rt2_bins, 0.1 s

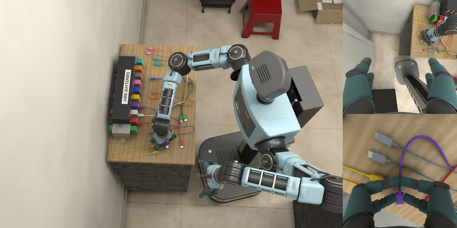R 457 -71 818, 0 0 -100, -94 -34 0, 0, tips 19 -6 108, 19 7 108, -19 13 108, -19 -14 108. L 344 228 1154, 29 -21 -93, -21 -97 15, 112, tips 19 66 131, 19 -66 131, -19 -66 131, -19 66 131. Base. Camera 522 477 2435, -8 -39 -92, -97 22 -1

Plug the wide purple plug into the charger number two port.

0 129 127 132 128 128 123 255 128 128 128 128 128 128 128 128 128 128 128 128 128 128 128 128 128 128 0 128 128 128 128 128 128 128 128 128 128 128 128 128 128 128
